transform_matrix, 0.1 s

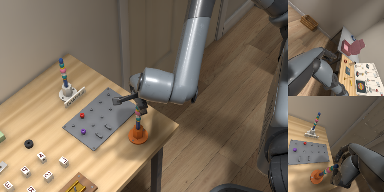R 461 15 154, 0 0 -100, 48 -88 0, 9, tips 17 28 107, 25 63 109, 6 43 75, -13 40 66. L 245 504 343, 95 -18 -27, -7 -92 39, 96, tips 17 13 122, 29 -106 123, 6 -107 125, -18 -107 121. Base. Camera 227 724 1099, 19 -60 -77, -95 -30 0
right matrix: 0.880 0.475 -0.004 0.461 0.475 -0.880 -0.002 0.015 -0.004 0.000 -1.000 0.154; gripper: 0.009; thumb: 0.017 0.028 0.107; index: 0.025 0.063 0.109; middle: 0.006 0.043 0.075; ring: -0.013 0.040 0.066
left matrix: 0.314 -0.068 0.947 0.245 0.349 -0.919 -0.182 0.504 0.883 0.388 -0.265 0.343; gripper: 0.096; thumb: 0.017 0.013 0.122; index: 0.029 -0.106 0.123; middle: 0.006 -0.107 0.125; ring: -0.018 -0.107 0.121
base: 0.000 0.000 0.000

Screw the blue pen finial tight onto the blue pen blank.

right matrix: 0.885 0.465 -0.004 0.459 0.465 -0.885 -0.002 0.016 -0.004 0.000 -1.000 0.154; gripper: 0.004; thumb: 0.018 0.031 0.107; index: 0.025 0.058 0.109; ring: -0.013 0.040 0.067
left matrix: 0.314 -0.068 0.947 0.246 0.349 -0.919 -0.182 0.505 0.883 0.388 -0.265 0.342
